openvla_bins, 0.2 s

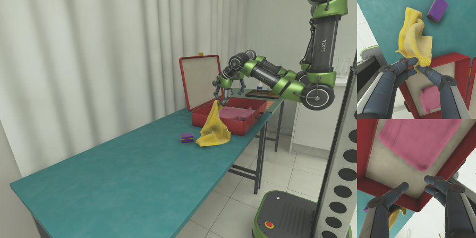R 383 -176 1248, 5 94 32, 100 -4 -4, 32, tips 0 -25 146, 12 24 147, -12 24 146. L 227 -87 1015, -6 91 40, -57 -36 74, 0, tips 0 10 144, 12 -6 146, -12 -5 145. Base. Camera 473, -4 -94 -33

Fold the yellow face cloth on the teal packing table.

128 128 128 128 128 128 64 128 128 128 128 128 128 128 128 128 124 106 117 134 125 135 0 128 128 128 128 128 128 128 128 128 128 128 128
